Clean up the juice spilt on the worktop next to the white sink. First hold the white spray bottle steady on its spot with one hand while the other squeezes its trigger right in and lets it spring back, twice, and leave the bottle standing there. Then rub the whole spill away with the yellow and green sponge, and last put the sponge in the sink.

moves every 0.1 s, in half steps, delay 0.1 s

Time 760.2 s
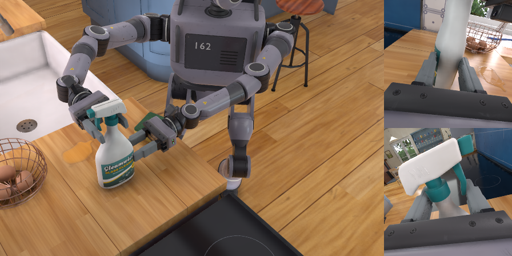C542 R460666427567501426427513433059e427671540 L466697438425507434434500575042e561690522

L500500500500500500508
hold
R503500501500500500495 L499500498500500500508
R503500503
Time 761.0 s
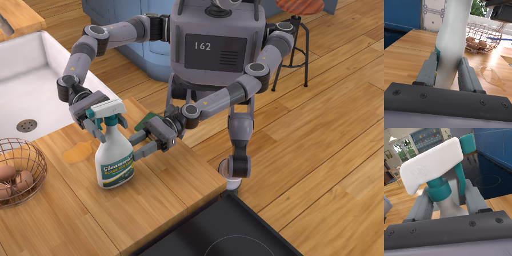C542 R460666427567501426426513433055e427671540 L466697439425507435434500576040e561690522

R503498503500500500496
hold
R503498501
R503498501
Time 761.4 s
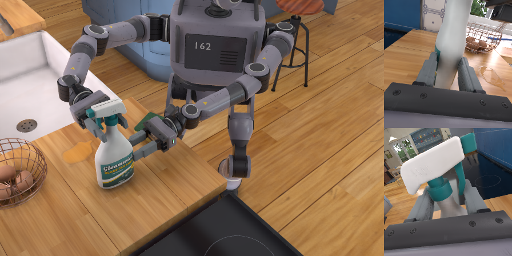C542 R460666428567501426426513434053e426671541 L466697438425507435435500576040e561690522

R503498503500500500494
hold
L498500501500500500508
hold
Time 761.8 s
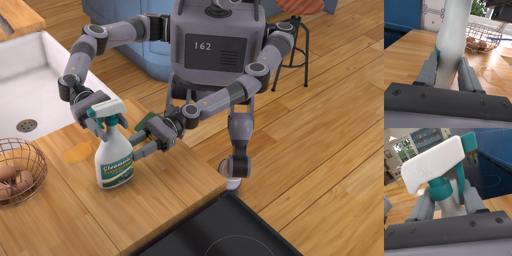C542 R461666428567501426426513434050e426671541 L466697438425507435434500576039e561690522

R503498501
hold
hold
hold
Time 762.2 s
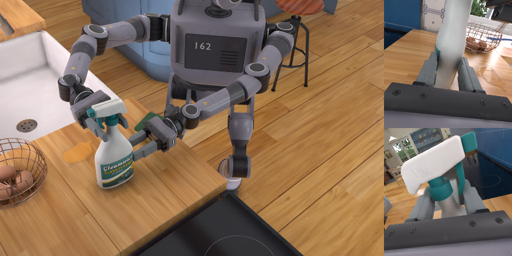C542 R461666428567501426426513434050e426671541 L466697438425507435434500576039e561690522

hold
R501498502500500500510
hold
R500498500500500500505
